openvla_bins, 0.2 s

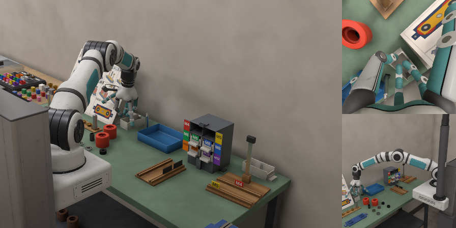R -217 -2 2011, -16 86 49, 74 -23 63, 16, tips 0 -16 146, 112 -36 129, 10 13 147, -9 13 147, -112 -36 130. Base. Camera 852, 4 -92 -38

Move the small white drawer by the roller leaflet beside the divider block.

128 128 127 128 128 128 26 128 128 128 128 128 128 128 128 128 128 128 128 128 128 128 128 128 128
